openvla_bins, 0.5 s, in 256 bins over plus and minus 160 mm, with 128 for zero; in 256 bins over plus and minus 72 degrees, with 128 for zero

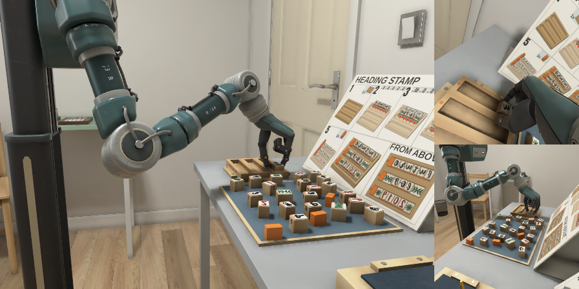R 154 46 903, -2 98 22, 98 -2 18, 17, tips 15 25 124, 15 68 125, 7 45 63, -10 42 56, -22 41 52. Base. Camera 263, 0 -98 -20

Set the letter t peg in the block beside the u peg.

128 123 127 128 128 128 46 128 128 128 128 129 128 128 127 134 128 127 134 129 126 133 128 128 128
